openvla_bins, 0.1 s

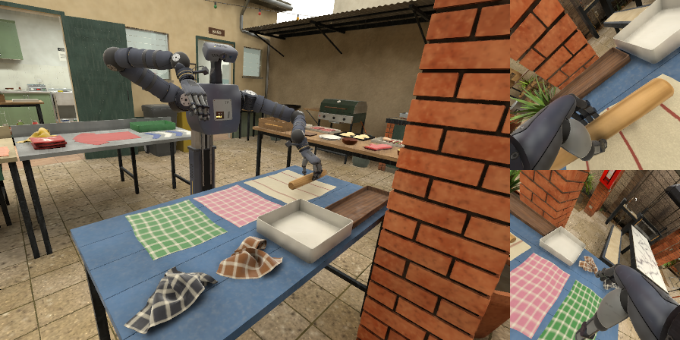R -220 -213 1004, -5 95 32, 67 27 -70, 96, tips 15 -12 123, 21 106 124, 4 106 125, -13 107 122, -28 104 102. L 284 33 1333, -2 96 29, -69 -23 69, 38, tips 15 -19 124, 21 -72 126, 4 -72 126, -12 -71 122, -28 -67 110. Base. Camera 529, 4 -95 -32

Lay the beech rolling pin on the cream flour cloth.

128 128 128 128 128 128 255 128 128 128 128 128 128 128 128 128 128 128 128 128 128 128 120 125 136 128 128 128 61 128 128 128 128 128 128 128 128 128 128 128 128 128 128 128 128 128 128
